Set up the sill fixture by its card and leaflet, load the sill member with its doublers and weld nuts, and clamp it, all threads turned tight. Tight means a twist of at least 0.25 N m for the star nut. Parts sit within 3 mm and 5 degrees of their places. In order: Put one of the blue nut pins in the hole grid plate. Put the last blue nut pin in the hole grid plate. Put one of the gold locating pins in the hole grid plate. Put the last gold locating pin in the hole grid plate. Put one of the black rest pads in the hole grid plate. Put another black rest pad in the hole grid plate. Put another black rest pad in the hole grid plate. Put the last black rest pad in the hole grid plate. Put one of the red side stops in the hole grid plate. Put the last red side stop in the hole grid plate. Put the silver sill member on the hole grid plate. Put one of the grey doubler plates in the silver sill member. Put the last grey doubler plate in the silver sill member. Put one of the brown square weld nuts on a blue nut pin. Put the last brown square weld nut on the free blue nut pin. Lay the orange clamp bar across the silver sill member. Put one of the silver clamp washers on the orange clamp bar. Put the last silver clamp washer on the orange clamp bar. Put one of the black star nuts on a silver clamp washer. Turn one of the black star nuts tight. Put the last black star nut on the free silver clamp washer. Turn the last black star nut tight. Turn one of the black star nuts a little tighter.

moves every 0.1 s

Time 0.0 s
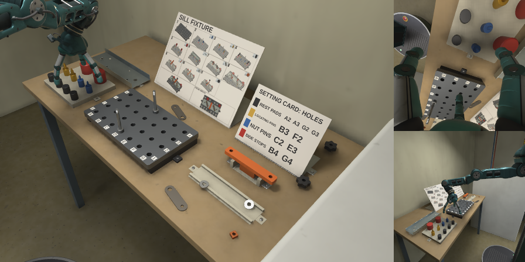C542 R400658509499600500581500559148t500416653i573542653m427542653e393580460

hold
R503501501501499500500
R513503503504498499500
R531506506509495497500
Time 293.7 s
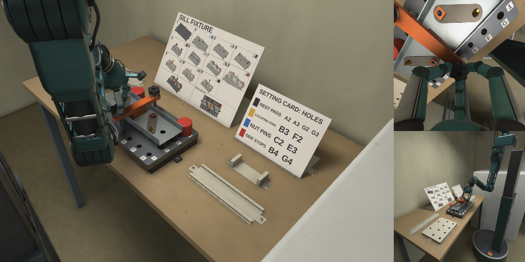C542 R442657457499600500442499419031t500476652i520512652m479512652e446629384

R500499500501544499500
R500499500500541499500
R500499500500528500500t500522489m527484483
hold
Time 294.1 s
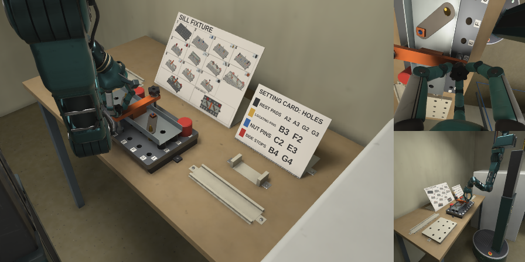C542 R442657457500600500412500453031t500476652i520512652m479512652e443627390

R500499500500504500500
R500499500500503500500
hold
R500499500500503500500t500517492i480488488m521487488
Rt500506498i493496497m508495497
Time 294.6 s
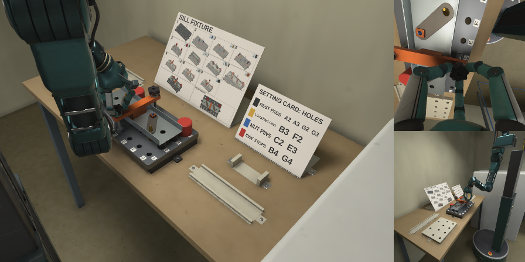C542 R442657457500600500411500454031t500476652i520512652m479512652e443627391

Rt500499500i501500500m499500500
R500499500500502500500t500499500
R500500500500501500500t500499500i501501500m499501500
Rt500498500i501501500m499501500
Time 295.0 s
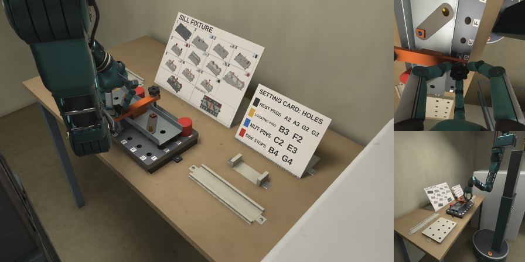C542 R442657457500600500411500454037t500474652i523513652m477513652e443627391

R500500500500500500500t500496500i503502500m497502500
R500500500500498500500t500495500i504502500m496502500
R500501500500496500500i504502500m496502500
R501501499500490500500i502501500m498501500
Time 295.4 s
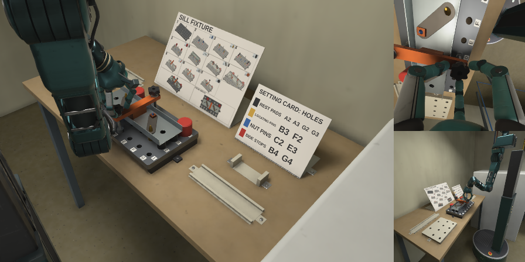C542 R442657457500600500413500451046t500469653i527515652m473516653e443627391

R501501499499481500500
R500501499499464500500
R500501500500451500500
R501500499500444500500
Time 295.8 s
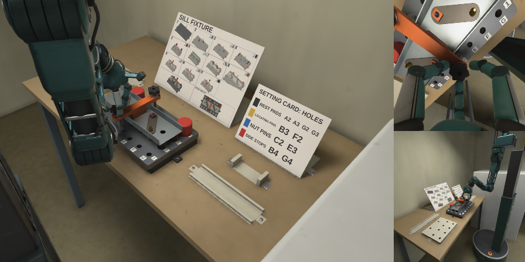C542 R442657457500600499452499412046t500468652i527516652m473516653e446629385

R501500500500446500500t500503500i498499500m503499500
R500500500501467501500t500509500i493496500m504497500
R500501501501489501500t500505500i492495500
R500501500500501500500i496498500m505497500
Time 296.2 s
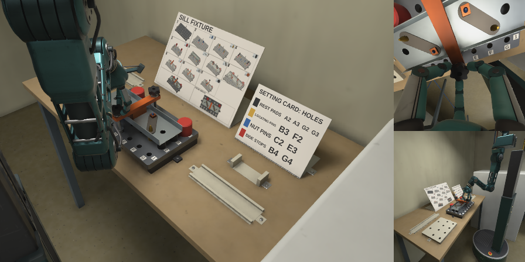C542 R442657457500600500490500401038t500473653i522513653m476514653e448629381

R500501499500504500500t500502499m502499499
R500501499500505500500t500511496i489493495m513493495
R500501499500508500500t500520491i477487487m523487487
R500501500500520500500t500526487i471483481m529483482
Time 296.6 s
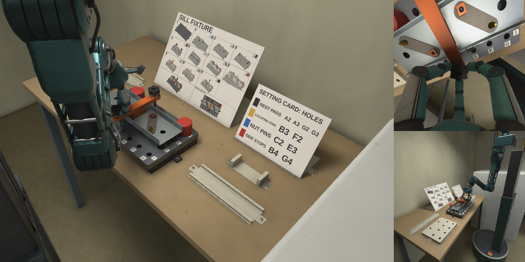C542 R442657457500600500481500402036t500474652i522513652m477513652e448629381

R500500500500534500500t500525488
R499500500500543500500i472484483
R498499503501545500500i477487486
R499499503501544499500i481489489m529483483
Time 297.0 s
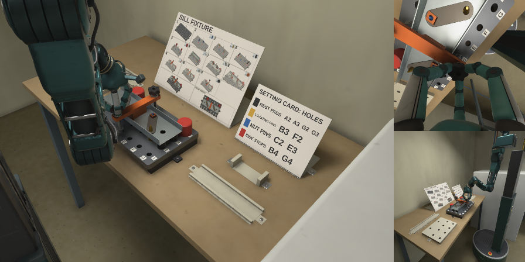C542 R442657456499600500429500429026t500478651i517510650m481511650e445628385

R500499502500540499500i479488488m525485485
R500499500500527500500t500520490i477486486m523486486
hold
R500500499500500500500
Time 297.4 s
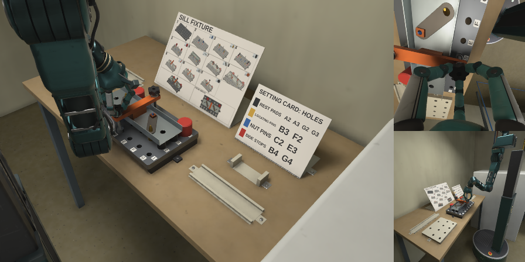C542 R442657456500600500412500452027t500478651i518510650m481511650e443627390

hold
hold
hold
hold
R500500499500506500500
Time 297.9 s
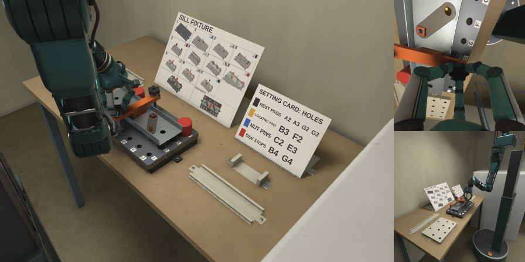C542 R442657456500600500414500450027t500478651i518510650m481511650e443627390

R500500499500510500500i477486486m523485486
R500500499500512500500i477486486m523485486
R500500500500513500500i477486486m523485486
R500500500500514500500i477486486m523485485
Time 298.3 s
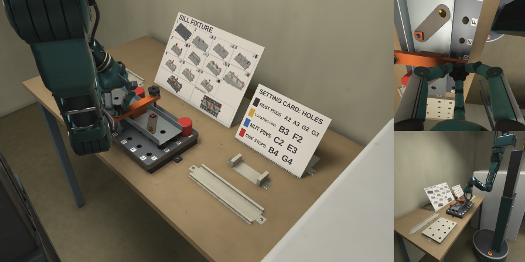C542 R442657456499600500408499461027t500478651i518510650m481511651e443627392

R500500500500513500500i477486486m523485485
R500500500500509500500i477486486m523485485
Ri477486486m523485485
Ri477486486m523485485
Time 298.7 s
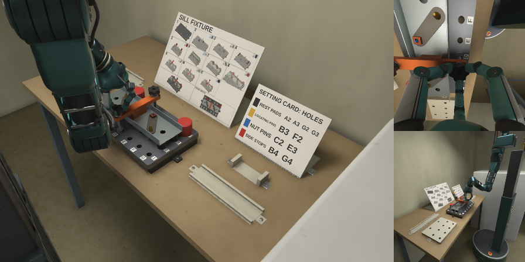C542 R442657456499600500405499469027t500478651i518510650m481511651e442626393

Ri477486486m523485485
Ri477486486m523484485
Ri478486486m523484485
Ri478485486m523484485
Ri478485486m523484485
Ri478485486m523484485
Ri478485486m523484485
Ri478485486m523484485
Ri478485486m523484485
R500500500500501500500t500511495i488492494m512491494
R500500500500497500500t500499500i499500500m501500500
R500500500500495500500i501500500m499500500
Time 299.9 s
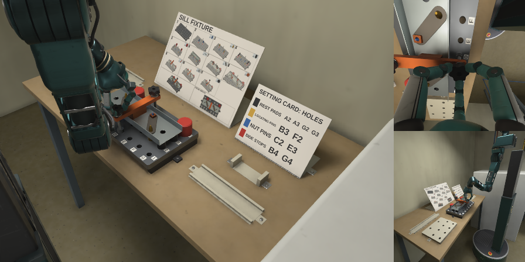C542 R442657456499600500406499465029t500476652i519511651m480512651e442627393

R500499500t500499500i501501500m499501500
Rt500499500i501501500m499501500
R500499500t500498500i502501500m498501500
R501493501501500500500t500494500i505503500m495503500
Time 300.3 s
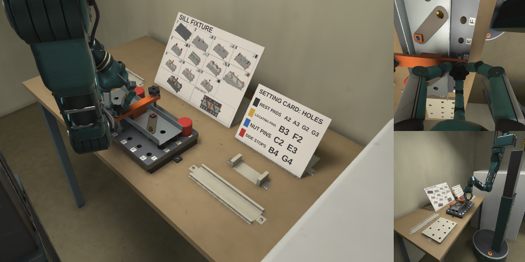C542 R442656456499600500407499464034t500474652i521512651m478513651e443627393

R504482503502499499500i506503501m495503501
R512478510502500499500
R523482522502502499500t500498501i503502501
R533489532501504500500
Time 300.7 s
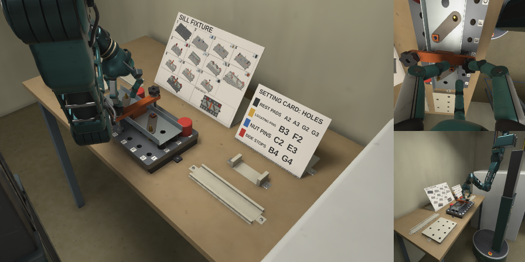C542 R448648463501600503406502465045t500469652i526515652m473515652e443625398

R537496536500506500500
R537500536499508500500
R536502535499508500500
R532504530499507500500
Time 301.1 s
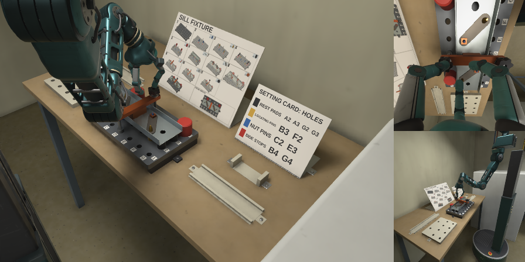C542 R464648478500600501403500475045t500469653i527515652m473515652e447619411

R524509523499506500500
R515509514500504500500
R506505506
R501502501
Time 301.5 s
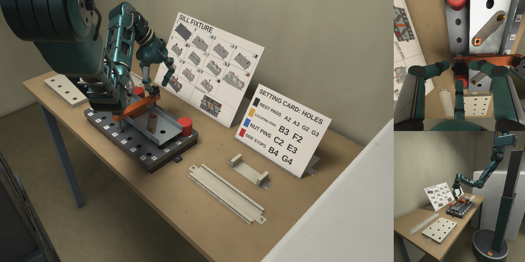C542 R469651483499600500402499480045t500469653i527515652m473515652e451616417

hold
hold
R499503500500486500500
R499506500499472500500
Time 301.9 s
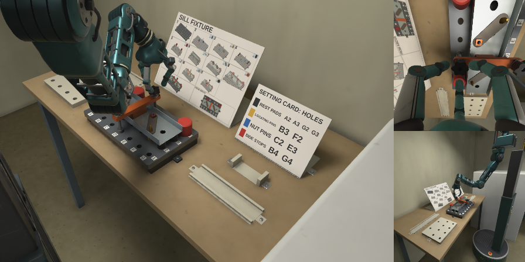C542 R469652483500600500406500467045t500469653i527515652m473515652e451617416

R499508500499465499500
R500507500500463499500
R500507500500463500500
R499508500500464501500
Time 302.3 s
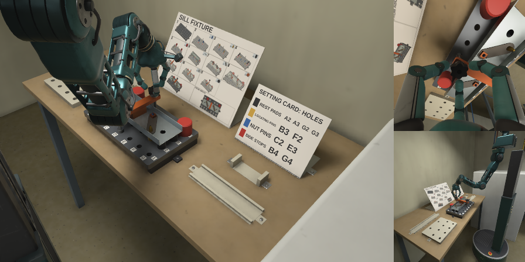C542 R469654483501600499430500428046t500469653i527515652m473515652e452620409

R499508500500465501500
R500507500500468500500
R500504500501480500500
R500501500501492500500
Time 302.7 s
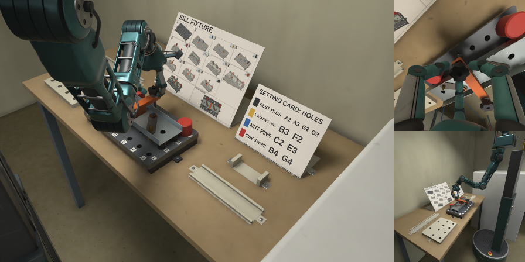C542 R468657483500600500467500406046t500469653i527515652m473515652e454622405

R500500500
hold
Rt500503500i498499500m502499500
R500501500500502500500t500506500i494496500m507496500
R500501500500503500500i492495500m504498500
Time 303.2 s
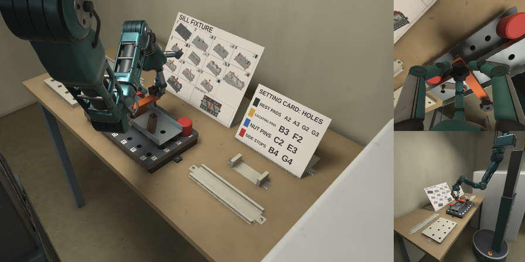C542 R468657483501600500467501406041t500471653i525514652m475514652e454622405

R500500499500503500500t500506500i496498500m504498500
R500500500500504500500t500505500i496498500m504498500
R500500500500504500500t500506498i494497497m508496497
R500501500500508500500t500512494i485491492m516491492
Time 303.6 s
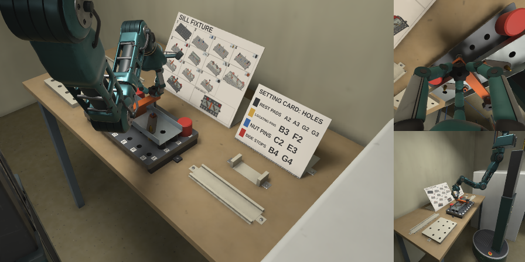C542 R469657483501600500462500408030t500477653i520512652m479512652e454622405

R499501500500524500500t500515493i482489490m519489490
R499500500500541500500t500515493i482489490
R499499500500551500500t500518491i478487487m522487487
R500499500501552500500t500521490i475485485m525486485
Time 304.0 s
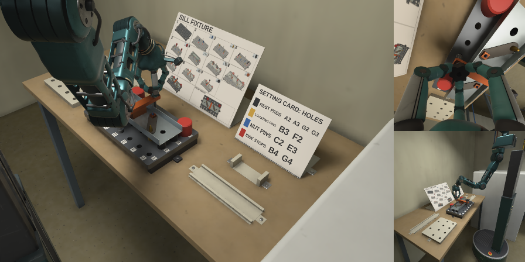C542 R468657483500600500423500436028t500478652i519511651m481511652e451620409

R500499500501541499500
R500499500500528499500i474485484m526485484
R500499500500521500500i475485485
R500500499500498500500t500520490m525486485
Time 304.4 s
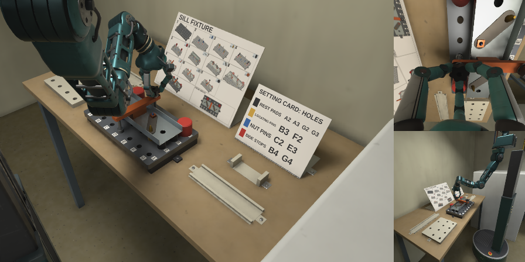C542 R469657483500600500403500476028t500478652i519511651m481511651e450617415

hold
hold
hold
hold
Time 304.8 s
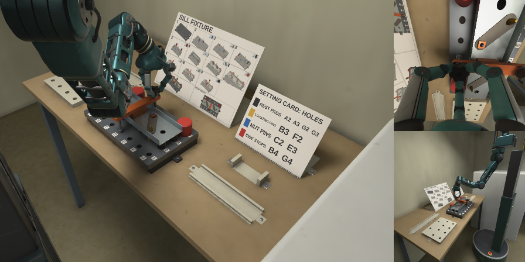C542 R469657483500600500405500468027t500478652i518511651m481511651e450618414

R500500500500504500500
R500500500500509500500t500521489i475485484m526485484
R500500500500512500500i474485483m527485483
R500500500500512500500
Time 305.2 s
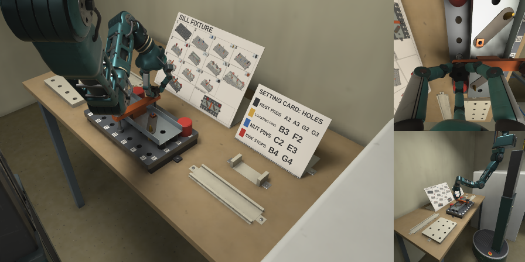C542 R468657483500600500402500479027t500478652i519511651m481511651e450617415

R500500500501512500500
R500500500501512500500
R500500500500508500500
hold
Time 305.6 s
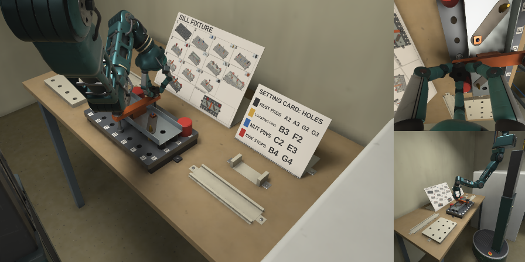C542 R468657483500600500401500490027t500478652i519511651m481511651e450616417

hold
R500500500500497500500t500517492i480488488m521488488
R500500500500493500500t500506498i493496497m508496497
R500499500500495500500t500499500i501500500m499500500
